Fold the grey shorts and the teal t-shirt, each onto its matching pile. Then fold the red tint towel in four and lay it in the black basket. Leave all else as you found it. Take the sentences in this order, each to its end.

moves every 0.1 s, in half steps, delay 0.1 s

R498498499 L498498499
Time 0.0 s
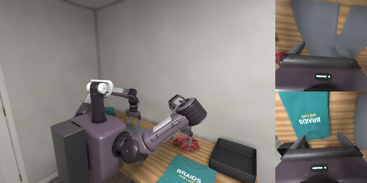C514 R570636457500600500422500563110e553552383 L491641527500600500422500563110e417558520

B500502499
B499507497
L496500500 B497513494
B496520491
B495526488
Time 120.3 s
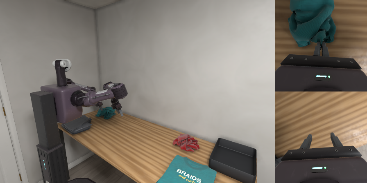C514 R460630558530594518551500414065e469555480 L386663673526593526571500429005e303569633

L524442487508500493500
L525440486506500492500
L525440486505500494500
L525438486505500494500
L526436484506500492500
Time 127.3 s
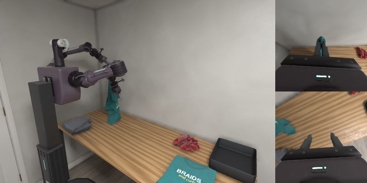C514 R460593558530594518551500414065e469517480 L422520649558557558571500429005e308490614

hold
hold
hold
hold
hold
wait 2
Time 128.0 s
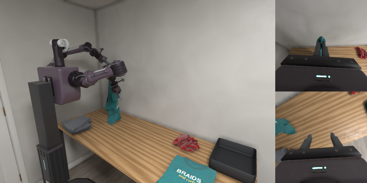C514 R460593558530594518551500414065e469517480 L422520649558557558571500429005e308490614

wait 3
R494496508505494498500 L490490502501500498500
R491492518510488498503 L484480505504498497500
R487488527515480496500e504536487 L477468506504498496500
R485486535519474494500e507552481 L472462506504498496500
R484484537521474495500e504554479 L470460510504496496500
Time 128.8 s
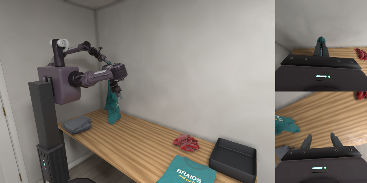C514 R459591563529591530561507421065e470522478 L419515650559555560571500430005e306490614

R486484538522474496504 L472460511504496496500
R486486538522472496500 L472458511504496496500
R483484538521472495500 L470460510506496496500
R483484538521472495500 L470460512507496495500
R483484538521472495500 L470458512505496494500
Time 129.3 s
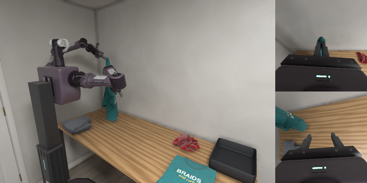C514 R455587574521582554580517442069e469537471 L412505653558550564574501433005e301488612

R481482538522472496500e485532472 L470460510504496496500
R482482536522472496503 L470460510504496496500
R483484534522472496500 L470460510504496496500
R484480537522474496500 L472460511506498496500
R482482536520474496500 L472460511507498495500
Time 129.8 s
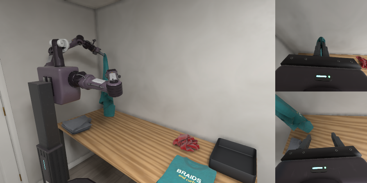C514 R451583585507568573592523469072e464546463 L405494656558545568576501435005e295487611

R479484537521472495500 L470458512505496494500
R480484535522472496500 L470460512504496496500
R481482533522472496500e500492500 L470460510506496496500
R481482533521472495500e508482506 L471460508506496496500
R479482532521472495503e513480515 L471460508504496496500
